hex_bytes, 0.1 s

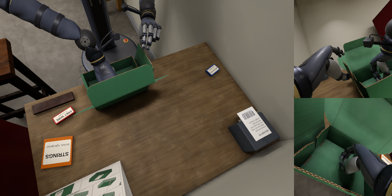R -100 615 324, 17 98 4, 46 -4 -89, 7, tips 16 38 122, 23 63 125, 6 58 122, -10 41 65, -22 39 58. L 9 478 417, -11 48 -87, -20 85 49, 71, tips 14 -4 124, 24 -91 125, 6 -91 125, -10 -40 66, -21 -39 60. Base. Camera 631, 4 92 39, 100 -5 0

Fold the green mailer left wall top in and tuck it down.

800800800800800800CDE8008008008008008008008008008008008008008008008307EE8167CA7F37F043C80680F7FE800800800800800800800800800800800800800800800
